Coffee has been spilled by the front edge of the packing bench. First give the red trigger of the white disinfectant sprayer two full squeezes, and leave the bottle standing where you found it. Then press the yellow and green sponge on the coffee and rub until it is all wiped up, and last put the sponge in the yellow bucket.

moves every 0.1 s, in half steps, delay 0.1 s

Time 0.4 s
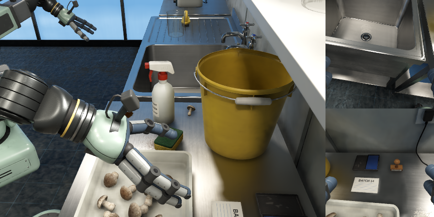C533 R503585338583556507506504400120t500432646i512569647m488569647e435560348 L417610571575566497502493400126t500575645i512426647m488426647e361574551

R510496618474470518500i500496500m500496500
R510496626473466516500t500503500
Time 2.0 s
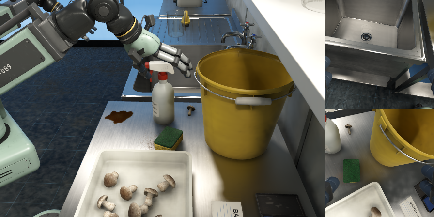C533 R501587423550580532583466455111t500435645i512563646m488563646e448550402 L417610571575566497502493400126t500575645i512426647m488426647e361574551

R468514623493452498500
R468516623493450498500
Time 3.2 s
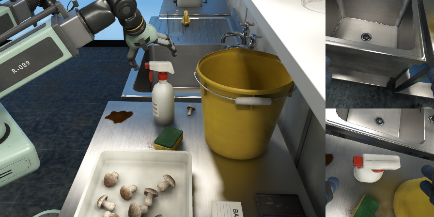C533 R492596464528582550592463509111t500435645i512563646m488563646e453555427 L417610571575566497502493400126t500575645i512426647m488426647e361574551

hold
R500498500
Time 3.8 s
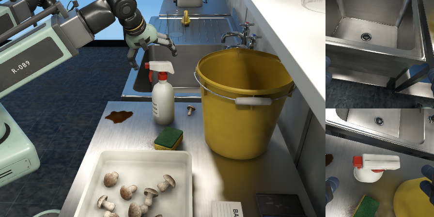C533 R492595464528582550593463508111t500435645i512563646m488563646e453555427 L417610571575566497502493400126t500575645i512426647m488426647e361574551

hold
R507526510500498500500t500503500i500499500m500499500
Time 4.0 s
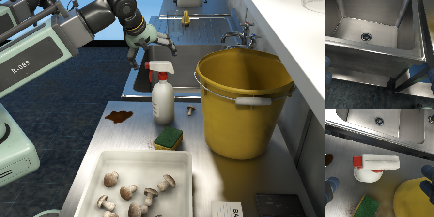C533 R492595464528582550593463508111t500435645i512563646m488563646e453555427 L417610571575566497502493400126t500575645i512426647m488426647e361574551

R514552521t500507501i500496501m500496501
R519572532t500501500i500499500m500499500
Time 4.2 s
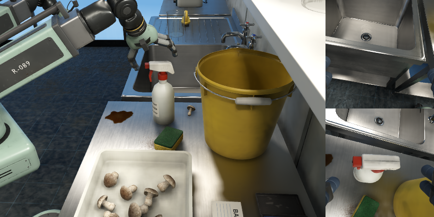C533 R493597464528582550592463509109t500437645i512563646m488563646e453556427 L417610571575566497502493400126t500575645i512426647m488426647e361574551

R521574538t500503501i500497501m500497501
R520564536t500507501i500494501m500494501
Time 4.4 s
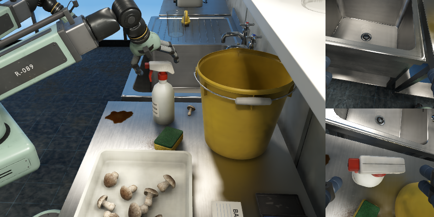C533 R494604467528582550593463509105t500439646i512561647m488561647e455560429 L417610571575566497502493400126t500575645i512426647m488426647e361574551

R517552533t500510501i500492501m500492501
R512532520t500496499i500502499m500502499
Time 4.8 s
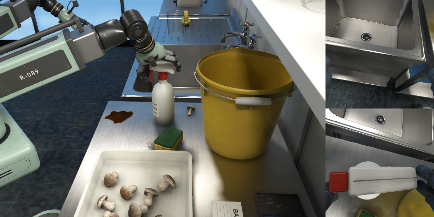C533 R497612472528582550592463509098t500442646i512558647m488558647e457568433 L417610571575566497502493400126t500575645i512426647m488426647e361574551

hold
hold
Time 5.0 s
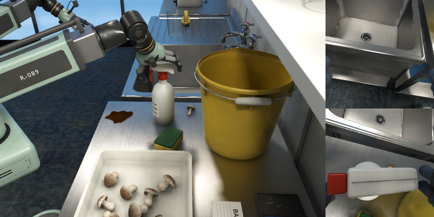C533 R497612472528582550592463509105t500438646i512561647m488561647e458568433 L417610571575566497502493400126t500575645i512426647m488426647e361574551

hold
Rt500514500i500488500m500488500
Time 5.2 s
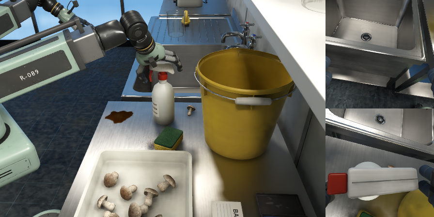C533 R497612472528582550592463509106t500438645i512561647m488561647e458568433 L417610571575566497502493400126t500575645i512426647m488426647e361574551

hold
Ri500488500m500488500
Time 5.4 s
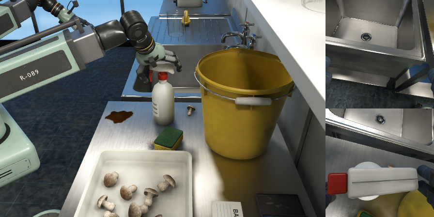C533 R497612472528582550592463509093t500445646i512555647m488555647e458568433 L417610571575566497502493400126t500575645i512426647m488426647e361574551

Rt500493500i500488500m500488500
Rt500498500i500496500m500497500
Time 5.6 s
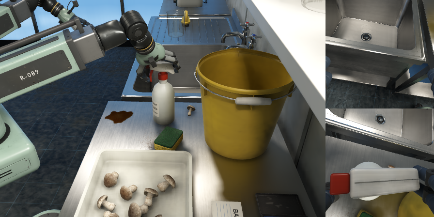C533 R497612472528582550592463509086t500447645i512550647m488549647e457568433 L417610571575566497502493400126t500575645i512426647m488426647e361574551

Rt500515501i500490500m500490500
Rt500530499i500480499m500480499
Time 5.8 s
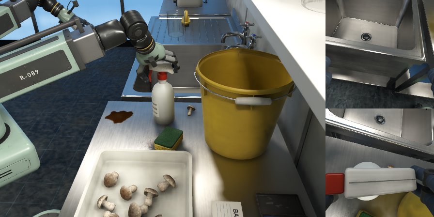C533 R497612472528582550592463509086t500444646i512547647m488547647e458568433 L417610571575566497502493400126t500575645i512426647m488426647e361574551

Rt500532497i500475497m500476497
Rt500528496i500469495m500470495
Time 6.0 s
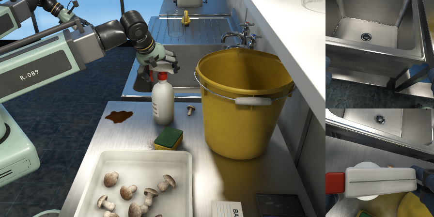C533 R498612472528582550592463509074t500453647i512545647m488543647e458568433 L417610571575566497502493400126t500575645i512426647m488426647e361574551

R496498501500500500500t500530493i500470494m500471494
R498498501t500531493
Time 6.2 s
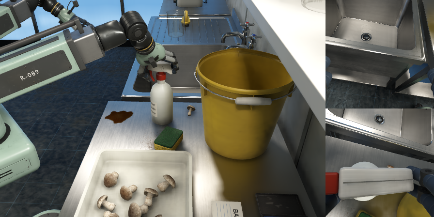C533 R497613472529582550592462509069t500454646i512541646m488540646e457568433 L417610571575566497502493400126t500575645i512426647m488426647e361574551

Rt500532493
Rm500474495
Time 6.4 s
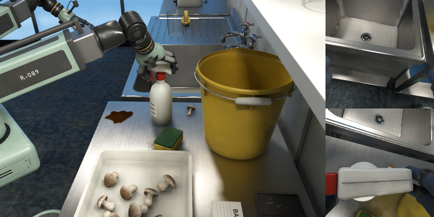C533 R497613472529582550592462509069t500454646i512541646m488539646e457569433 L417610571575566497502493400126t500575645i512426647m488426647e361574551

hold
Rt500525496i500479497m500480497
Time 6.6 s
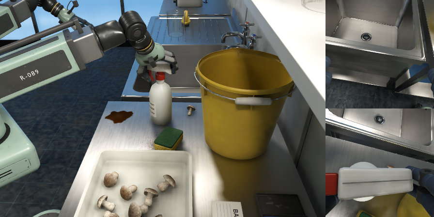C533 R497612472529582550592462509069t500454646i512541646m488539646e457569433 L417610571575566497502493400126t500575645i512426647m488426647e361574551

Rt500508500i500493500m500493500
Rt500499500i500501500m500501500
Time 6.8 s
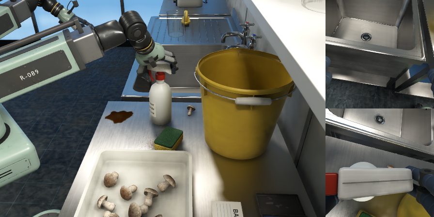C533 R497612472529582550592462509070t500453646i512541646m488539646e457568433 L417610571575566497502493400126t500575645i512426647m488426647e361574551

Rt500497500i500503500m500503500
Rt500497500i500504500m500505500
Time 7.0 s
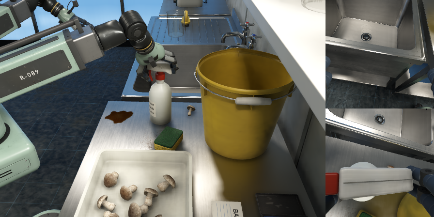C533 R497612472528582550592462509077t500449645i512543646m488542646e457568433 L417610571575566497502493400126t500575645i512426647m488426647e361574551

Rt500495501i500511500m500513500
Rt500496501i500511500m500513500
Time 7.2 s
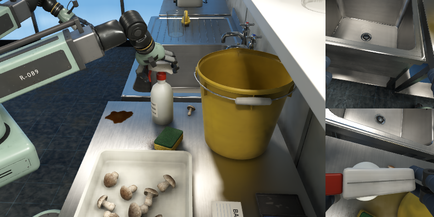C533 R497612472528582550592463509085t500444645i512547646m488546647e457568433 L417610571575566497502493400126t500575645i512426647m488426647e361574551

Ri500508500m500509500
Rt500499500i500501500m500501500
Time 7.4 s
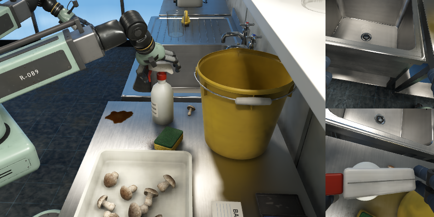C533 R497612472528582550592463509097t500441646i512555647m488556647e457568433 L417610571575566497502493400126t500575645i512426647m488426647e361574551

Rt500501500
Ri500498500
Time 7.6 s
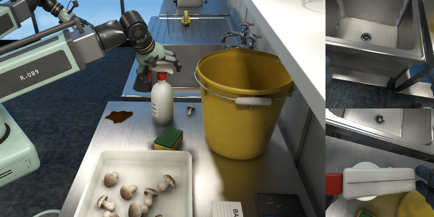C533 R497612472528582550592463509097t500441646i512555647m488555647e457568433 L417610571575566497502493400126t500575645i512426647m488426647e361574551

Rt500501500
Rt500501500m500499500
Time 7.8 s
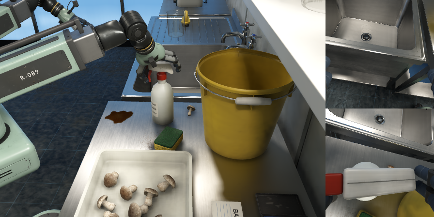C533 R497612472528582550592462509096t500441646i512554647m488554647e457568433 L417610571575566497502493400126t500575645i512426647m488426647e361574551

hold
Rt500502500
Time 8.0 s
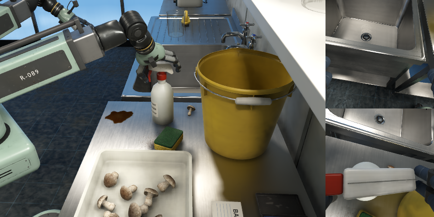C533 R497613472528582550592462509095t500442646i512554647m488554647e457568433 L417610571575566497502493400126t500575645i512426647m488426647e361574551

hold
Rt500502499
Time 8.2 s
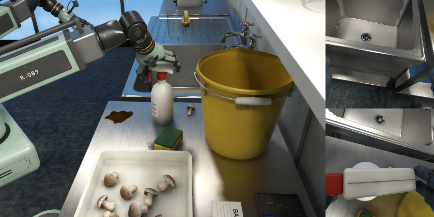C533 R497613472528582550592462509095t500442646i512554647m488554647e457568433 L417610571575566497502493400126t500575645i512426647m488426647e361574551

Rt500501500i500488500m500488500
hold
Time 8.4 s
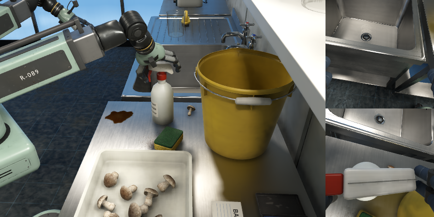C533 R497613472528582550592462509094t500442645i512553647m488553647e457568433 L417610571575566497502493400126t500575645i512426647m488426647e361574551

Ri500488500m500488500
Rt500508501i500497500m500498500
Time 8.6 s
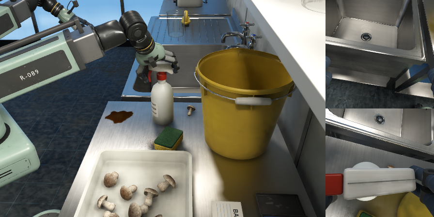C533 R497612472528582550592462509086t500442645i512546647m488545647e457568433 L417610571575566497502493400126t500575645i512426647m488426647e361574551

Rt500522500i500489499m500490499
Rt500535498i500479498m500481498
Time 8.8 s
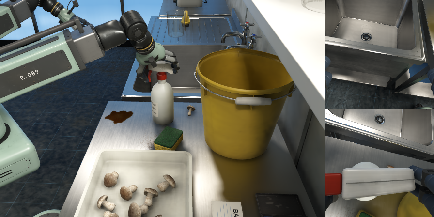C533 R497612472528582550592462509085t500443646i512546647m488545647e457568433 L417610571575566497502493400126t500575645i512426647m488426647e361574551

Rt500536495i500474496m500475496
Rt500530495i500469495m500471495
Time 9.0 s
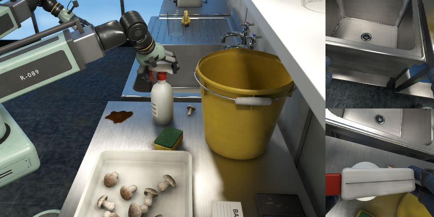C533 R498613472529582550592462509071t500454646i512542646m488541646e457568433 L417610571575566497502493400126t500575645i512426647m488426647e361574551

Rt500531493i500469494m500472494
Ri500470494
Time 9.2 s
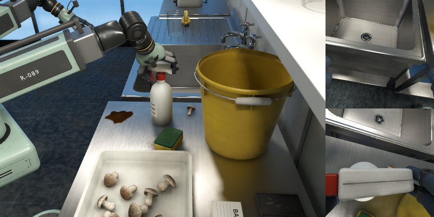C533 R497613472529582550592462509069t500454646i512541646m488539646e457569433 L417610571575566497502493400126t500575645i512426647m488426647e361574551

Ri500472494m500474495
hold
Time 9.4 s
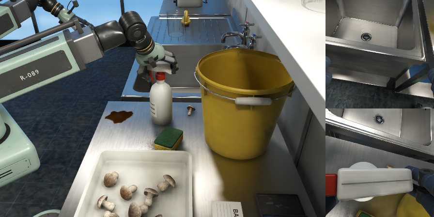C533 R497613472529581550592461509069t500453646i512540646m488539646e457569433 L417610571575566497502493400126t500575645i512426647m488426647e361574551

hold
hold
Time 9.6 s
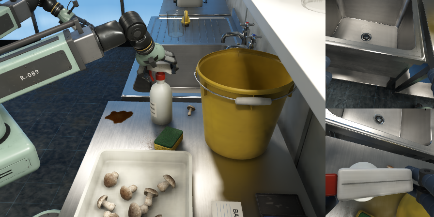C533 R497613472529581550592461509069t500453646i512540646m488539646e457569433 L417610571575566497502493400126t500575645i512426647m488426647e361574551

R498496499
hold
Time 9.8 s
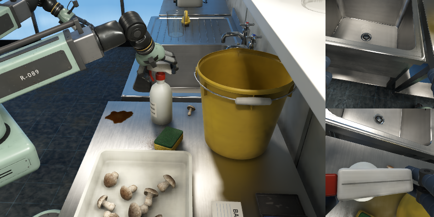C533 R497613472529581550592461509069t500453646i512540646m488539646e457569433 L417610571575566497502493400126t500575645i512426647m488426647e361574551

hold
Rt500517498i500486498m500487498
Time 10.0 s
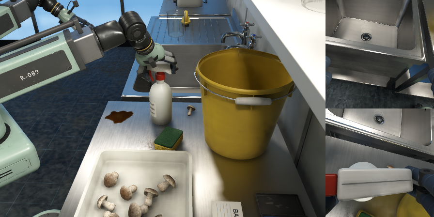C533 R497613472529582550592462509069t500453646i512540646m488539646e457569433 L417610571575566497502493400126t500575645i512426647m488426647e361574551

Rt500501500i500500501m500500501
Rt500498500i500502500m500502500
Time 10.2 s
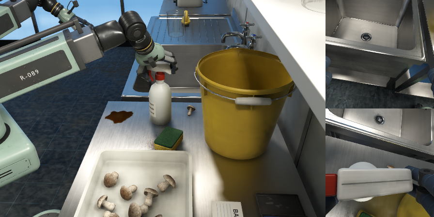C533 R497612472529582550592462509070t500452646i512540646m488539646e457569433 L417610571575566497502493400126t500575645i512426647m488426647e361574551

Rt500497500i500504500m500504500
Rt500494500i500511499m500513499
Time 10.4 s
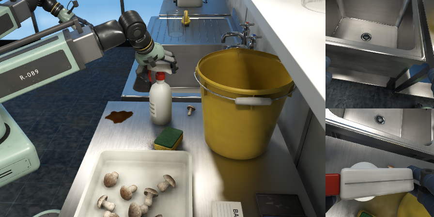C533 R497612472528582550592462509080t500446645i512544647m488543647e457568433 L417610571575566497502493400126t500575645i512426647m488426647e361574551

Rt500486500i500522499m500524499
Rt500486500i500522499m500523499
